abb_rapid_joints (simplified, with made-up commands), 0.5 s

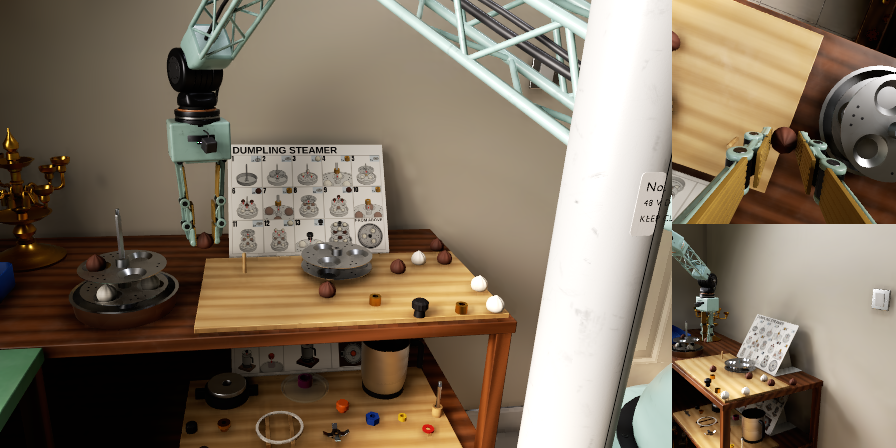R joints -30 58 67 0 56 18, 880 489 136, -2 -1 -100, -20 98 0, 36. Torso joints 155. Camera -272 401 546, 93 -16 -32, -16 -99 3
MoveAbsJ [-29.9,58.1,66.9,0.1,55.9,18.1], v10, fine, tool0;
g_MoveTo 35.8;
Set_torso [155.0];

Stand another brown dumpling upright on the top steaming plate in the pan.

MoveAbsJ [-35.9,61.3,57.8,-0.1,60.6,32.3], v300, fine, tool0;
g_MoveTo 30.3;
